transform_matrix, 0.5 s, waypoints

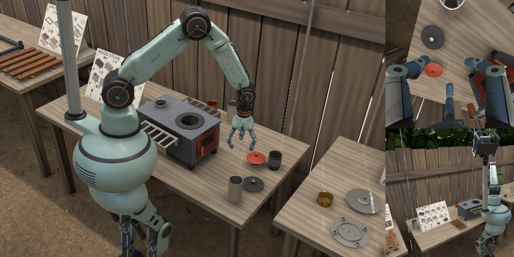R 325 -354 861, 0 1 -100, 3 100 1, 75, tips 0 -52 147, 36 21 147, -37 21 147. Base. Camera -877 -1004 1902, 65 49 -58, 60 -80 0
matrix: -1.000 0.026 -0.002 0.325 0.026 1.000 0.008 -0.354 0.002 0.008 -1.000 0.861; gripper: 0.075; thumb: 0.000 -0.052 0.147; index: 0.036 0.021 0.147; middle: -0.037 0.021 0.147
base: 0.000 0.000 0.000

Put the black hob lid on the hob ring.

matrix: -1.000 -0.002 -0.001 0.325 -0.002 1.000 0.000 -0.433 0.001 0.000 -1.000 0.753; gripper: 0.045; thumb: 0.000 -0.034 0.147; index: 0.025 0.014 0.146; middle: -0.025 0.014 0.146
